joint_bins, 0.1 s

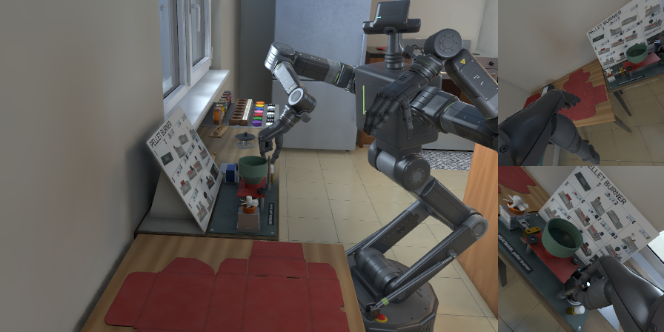R joints 114 11 -110 105 63 -77 106, 493 26 113, 1 0 -100, 100 -9 1, 0, tips 16 37 124, 16 59 125, 6 45 62, -10 43 56, -22 42 51. L joints -39 84 97 121 96 -101 25, 328 429 333, 0 0 -100, -100 0 0, 96, tips 15 12 123, 21 -106 124, 4 -106 125, -13 -107 122, -28 -104 102. Torso joints 201. Base. Camera 962 1341 630, -27 -89 -36, -96 28 2

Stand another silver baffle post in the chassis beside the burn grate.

127 128 128 128 127 128 129 0 128 128 128 128 128 128 128 128 128 128 128 128 128 128 128 128 128 128 128 128 128 128 255 128 128 128 128 128 128 128 128 128 128 128 128 128 128 128 128 128 128 128
